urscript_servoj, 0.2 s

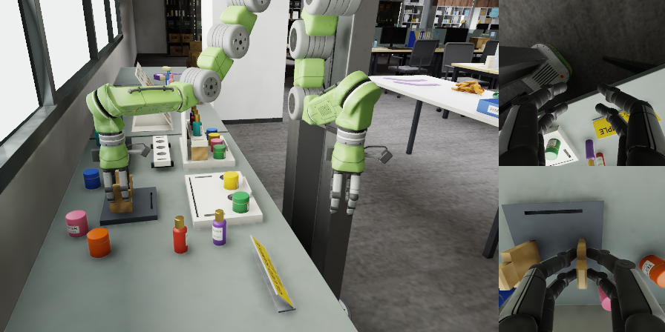R joints -20 34 0 62 40 -118 -14, 570 -15 66, 0 0 -100, 27 96 0, 9, tips 19 -12 147, 18 13 147, -18 13 147, -18 -12 147. L joints 71 -45 37 122 61 -149 -140, 144 376 130, 0 0 -100, 65 76 0, 45, tips 18 31 146, 18 -30 146, -18 -30 147, -18 31 146. Torso joints 799. Base. Camera 708 912 536, -46 -79 -39, -87 49 3
servoj([-0.3577, 0.5867, -0.0064, 1.0903, 0.6939, -2.0625, -0.2433]) # right
rq_move(236) # right
set_thumb([0.019, -0.012, 0.147]) # right
set_index([0.018, 0.013, 0.147]) # right
set_middle([-0.018, 0.013, 0.147]) # right
set_ring([-0.018, -0.012, 0.147]) # right
servoj([1.2326, -0.7788, 0.6374, 2.1207, 1.0720, -2.6082, -2.4373]) # left
rq_move(164) # left
set_thumb([0.018, 0.031, 0.146]) # left
set_index([0.018, -0.030, 0.146]) # left
set_middle([-0.018, -0.030, 0.147]) # left
set_ring([-0.018, 0.031, 0.146]) # left
set_torso([0.799])
set_base([0.000, 0.000, 0.0000])

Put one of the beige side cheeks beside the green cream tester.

servoj([-0.3580, 0.5866, -0.0053, 1.0910, 0.6957, -2.0657, -0.2412]) # right
rq_move(255) # right
set_thumb([0.019, -0.001, 0.142]) # right
set_index([0.018, -0.003, 0.140]) # right
set_middle([-0.018, -0.002, 0.140]) # right
set_ring([-0.018, 0.002, 0.140]) # right
rq_move(163) # left
set_index([0.018, -0.031, 0.146]) # left
set_base([0.000, 0.000, 0.0001])
